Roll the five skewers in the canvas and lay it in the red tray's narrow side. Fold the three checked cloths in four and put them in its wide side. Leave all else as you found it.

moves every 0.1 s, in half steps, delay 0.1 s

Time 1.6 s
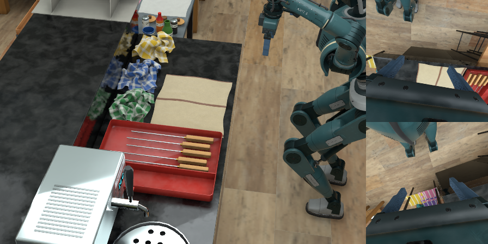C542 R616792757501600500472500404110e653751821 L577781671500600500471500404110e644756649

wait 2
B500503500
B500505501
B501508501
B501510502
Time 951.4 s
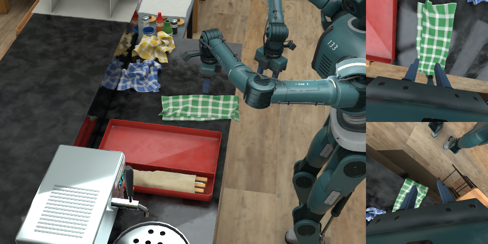C542 R575806645492600502569507428051e583726715 L521805636496600508512492599039e556752566

R489514519507486522500 L521506490522482507500
R488516521505486521500 L522506489520482509506
R488516525505488521500 L523508487519482508500
R486516527507488522500 L526510486522482507500
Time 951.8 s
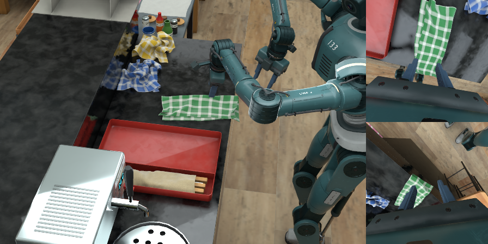C542 R572809649476597505574522436054e584724715 L525807634487596523500477597045e559755553

R485518526508488520500 L528510487522482507503
R485520526506488519503 L529510486520482506506
R485522526505488521500e501498498 L529510486522482507500
R488520525507488522500 L531512487522482507503
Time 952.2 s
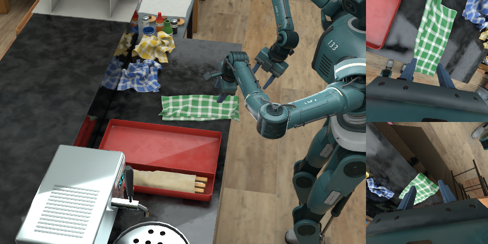C542 R569813655460591506575537445057e585724716 L531809631476591535488462592051e564759541

R487520523508486520500e497500493 L532512488522482507500e526514458
R487522520508486520503e491514496 L532514488520482506503
R488520518505488521500e489520495 L531514490520482506500
R492520516505488521500 L531514490522482507503
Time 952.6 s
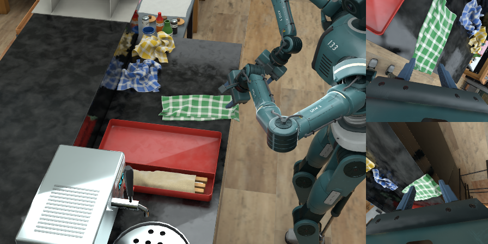C542 R566818660445584506573551455060e584725715 L538812628465583544478447582057e570762531

R492520512508488520500 L530514491520482509500
R494520505508488520500 L529516493520480509500
R493520503507488522500 L529518496522480507500
R494520501507486522500 L530518499523480509500
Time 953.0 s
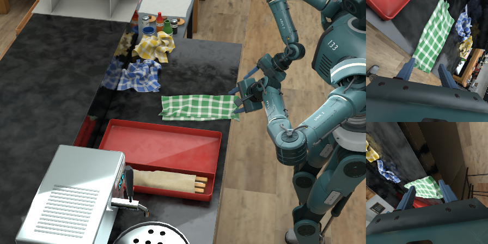C542 R564822662432574504568564464060e580730712 L545815627452572551472433569060e576769525

R498520499507486522500 L532520500523480509500
R498520499507486522500e480548477 L532524503523480509500
R497520498508486524500e480564491 L533526505523480509500
R497520498508486524500e483568496 L530526506522480510500
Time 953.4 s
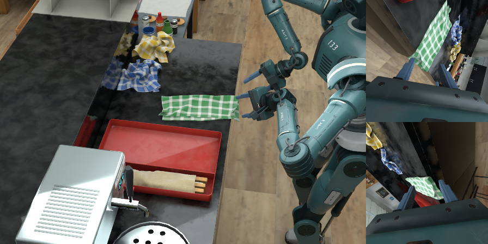C542 R564827662421561499559577475060e576738706 L552820627440559554467420551060e582780523

R497520498507486522500e489564498 L523526506522478510500
R497518498507486522500e492556497 L514526505523478509500
R497518498506488519500e498560518 L508528506520482509500
R497518498506490516500e507570536 L504528505516486508500e514532507
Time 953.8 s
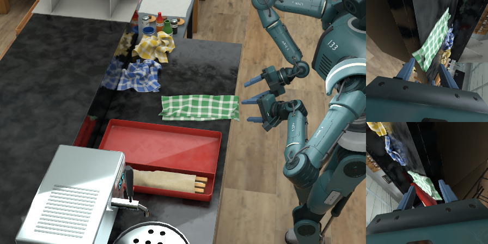C542 R563831661412547493547587485060e573752705 L556826628428545552467411531060e587794525

R497516501504492515500e512568542 L501528506514486507500e518536512
R497516501504490515500e517562538 L501528506515486506500
R497516498504490515500e519556537 L502528504515486506500
R498514499506490516500e521554533 L502526504515486506500
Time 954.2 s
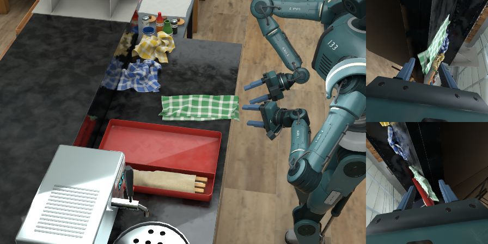C542 R562835661408536488538592491060e575767713 L557832629420535549469406517060e592803528

R497512501506490516500e520544531 L503522502515486506500
R497508501504492515500e518534524 L501516503513488506500
R500504500502494508500e512518515 L500510500508492503500
L500504500
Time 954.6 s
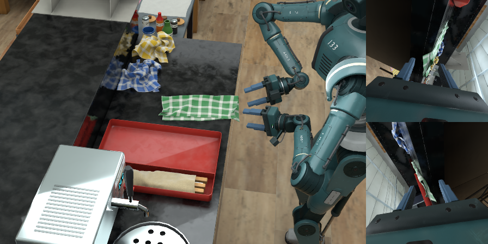C542 R562837661405526483527596496060e580777720 L557837630414527544472404505060e596810532

R501500498
hold
R498500499
R494500498e504504505 L496500502
R489500498500500500496e508506513 L489502505
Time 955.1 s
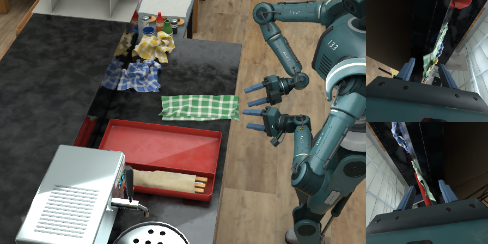C542 R562837660405526482527596496060e580778720 L557837630414527543472404504060e596811532

R485500497e509504516 L484502506
R481500496e507502512 L482502509500500500497
R478502497e507502512 L479504510
R476500496500500500495e507502512 L477504509
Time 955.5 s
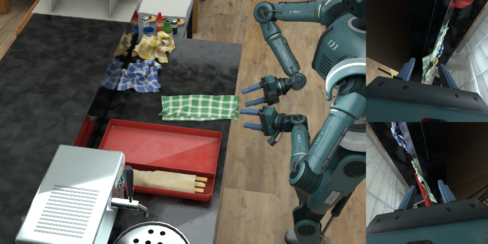C542 R559837659405526482527596496056e582778723 L554838631414527543472404504057e595811534

R477500494e506504509 L477502509
R477500494e506504509 L478504511
R478500497e508504510 L479504510
R481500496500500500496e508506510 L482504509
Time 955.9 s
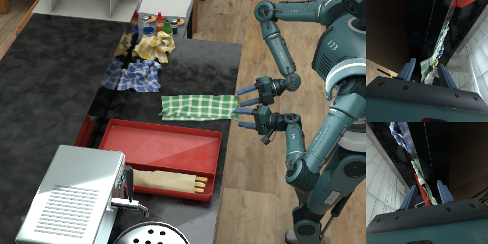C542 R553837658405526482527596496051e583779725 L549838633414527543472404504057e592811536

R483500496e507508507 L484504506
R488500497e507508507 L488502504
R494500498 L493500503
hold
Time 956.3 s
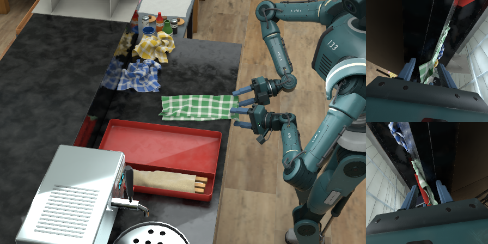C542 R550837657405526482527596496047e584781727 L545839634414527543472404504057e591811537

hold
hold
R500500500500500500495e505506506 L500500500499500502495
Re509510508 L500498500
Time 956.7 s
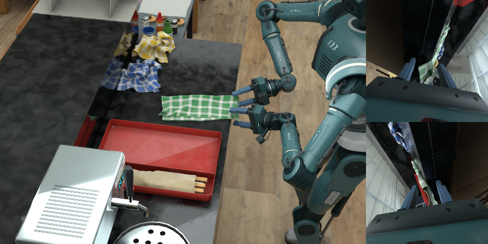C542 R550837657405526482527596496045e585781728 L545839635414527543472404504057e591811537

R500500500500500500495e509510508 L502498501500500500495
Re511510512 L500498500500500500495
R500500500500500500495 L500498500500500500495
Re512512511 L500496500500500500495
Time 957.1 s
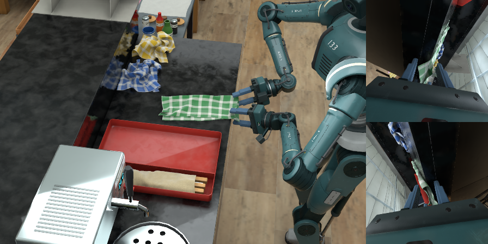C542 R550837657405526482528596496033e587783730 L545839635414526543473404504045e591811537

R500498500500500500495 L500498500500500500495
Re512512511 L500498500500500500495
R500500500500500500495e514514512 L500498500500500500495
R500500500e513514509 L501496498500500500495
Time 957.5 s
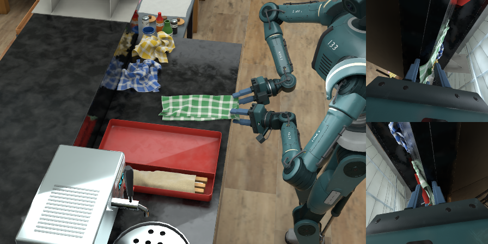C542 R550837657405527483528596496023e589785732 L545838635414526543473404504035e590810537

R500498500500500500495e512510508 L501498498500500500495
Re512510508 L500498500500500500495
R497498501499500502495 L500498500500500500495
L500498500500500500495
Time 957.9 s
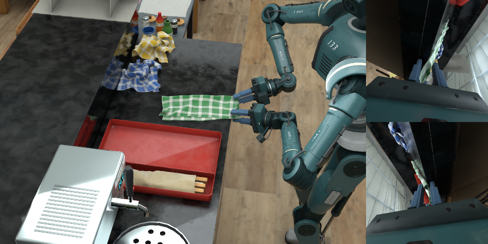C542 R550837657405527482528596496014e592788734 L546837635414526543473404504025e590810537

R497498501501500503496 L500498500500500500495
L500498500500500500495
R494496501502500501497 L500498500500500500495
L500500500500500500495
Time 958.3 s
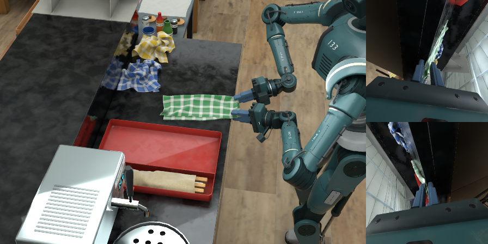C542 R550837657405527482528596496006e592788734 L546837635414526543473404504015e590810537

R494496501 L500500500500500500495
R494498501499500502500 L499500502500500500496
R494498501499500502497
L500500500500500500497
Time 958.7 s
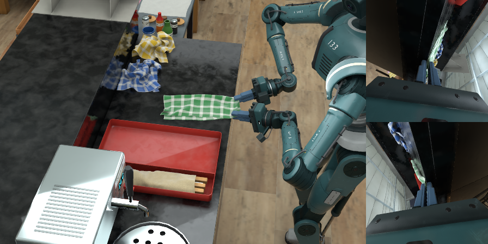C542 R550837657405527482528596496004e592788734 L546837635414526543473404504007e590810537

hold
R494502501500500500505 L498502499
hold
R494498501499500497500 L500498500499500497500
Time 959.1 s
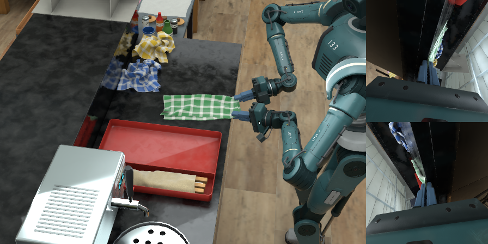C542 R550837657405526482527596496003e592788734 L546837635414526543473404504003e590810537

R497492501501500496500 L503492499501500496500
R500486500499500494500 L506486499499500494500
R503482499499500494500 L507482497499502494500
R504480501499500494500 L506478499499500494500
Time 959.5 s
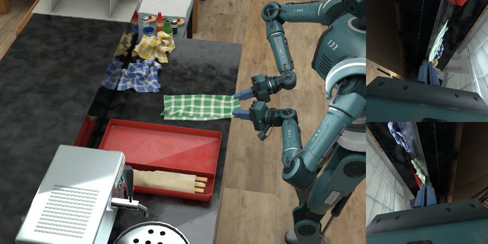C542 R550835657406529482531595496003e592787735 L547835635415529543470405505003e590809537

R503478499499500494500 L504478498499500494500
R500476500498502492500 L501476498498500492500
R498474499499502487500 L497474498499500487500
R496472499498500484500e493464510 L494470498497500486500
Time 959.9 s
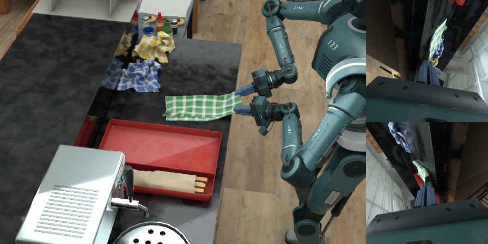C542 R551830657408535482536593495003e592783737 L547830634417535543464407505003e588807536

R493470500498500484500e493462510 L492468497496500485500
R490466500497500486500e496462509 L492466497497500483500
R489464498496500485500 L491464496498500484500
R487462498498500484500 L486464495497500486500
